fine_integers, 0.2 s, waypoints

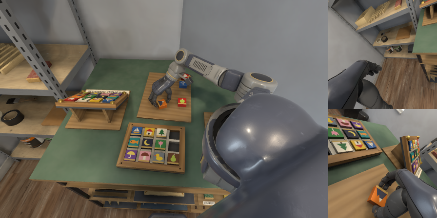R 484 -403 35, 0 0 -100, 36 93 0, 47, tips 15 15 124, 24 77 125, 6 78 126, -10 40 66, -21 39 60. L 373 340 204, 0 0 -100, -100 0 0, 96, tips 15 12 123, 21 -106 124, 4 -106 125, -13 -107 122, -28 -104 102. Base. Head -43 49. Camera 90 -53 590, 48 -45 -76, -68 -73 0
48395,-40299,3459,-5810,-30837,0,4734,1538,1521,12431,2379,7711,12521,640,7799,12552,-1001,4022,6597,-2145,3891,5960,37338,34037,20417,22196,-22193,-16,9600,1509,1205,12307,2107,-10568,12423,401,-10621,12530,-1250,-10689,12154,-2811,-10438,10221,0,0,0,-7469,8546

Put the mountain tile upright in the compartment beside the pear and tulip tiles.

48318,-40256,3155,-5805,-30840,11,3934,1538,1921,12431,2379,7211,12521,640,7299,12553,-1003,4021,6606,-2076,3903,5910,37308,34031,20431,22188,-22183,-12,9600,1509,1204,12307,2107,-10568,12423,401,-10621,12530,-1250,-10689,12154,-2810,-10438,10222,10,11,3,-7445,8551
